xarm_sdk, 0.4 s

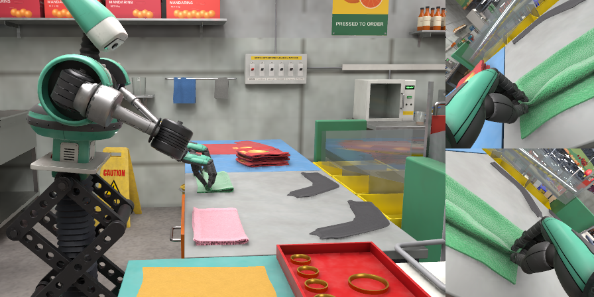R 414 122 831, 28 0 -96, 96 3 28, 0, tips 17 37 124, 22 54 126, 3 50 126, -13 49 122, -28 52 110. L 407 354 830, 27 0 -96, -96 -4 -27, 0, tips 16 -38 125, 23 -53 127, 2 -52 125, -12 -49 122, -28 -52 110. Base. Camera 349 -1511 1240, 7 98 -17, 100 -7 0
right.set_servo_cartesian([414.0, 122.2, 831.1, 163.7, 0.6, 91.7])
right.set_gripper_position(0)
right.move_thumb(17.1, 37.3, 124.4)
right.move_index(22.3, 53.5, 126.4)
right.move_middle(2.7, 49.9, 125.9)
right.move_ring(-12.5, 49.3, 121.8)
right.move_little(-28.3, 51.7, 109.8)
left.set_servo_cartesian([406.7, 353.9, 830.2, -164.4, -0.8, -88.1])
left.set_gripper_position(0)
left.move_thumb(15.6, -38.3, 124.9)
left.move_index(22.6, -53.3, 126.6)
left.move_middle(2.3, -51.6, 125.1)
left.move_ring(-12.4, -49.2, 121.7)
left.move_little(-28.3, -51.8, 109.7)
base.move(0.0, 0.0, 0.0)

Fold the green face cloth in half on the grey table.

right.set_servo_cartesian([406.8, 121.8, 834.0, 165.6, 0.6, 91.7])
right.set_gripper_position(439)
right.move_thumb(14.6, 14.6, 124.1)
right.move_index(21.2, 79.4, 125.2)
right.move_middle(4.0, 79.1, 125.1)
right.move_ring(-12.2, 77.3, 121.7)
right.move_little(-27.3, 79.7, 109.8)
left.set_servo_cartesian([399.5, 354.3, 832.9, -166.4, -0.8, -88.0])
left.set_gripper_position(449)
left.move_thumb(15.4, -14.1, 124.4)
left.move_index(20.7, -79.0, 124.9)
left.move_middle(4.1, -78.9, 124.9)
left.move_ring(-12.8, -77.6, 121.4)
left.move_little(-27.3, -79.8, 109.7)
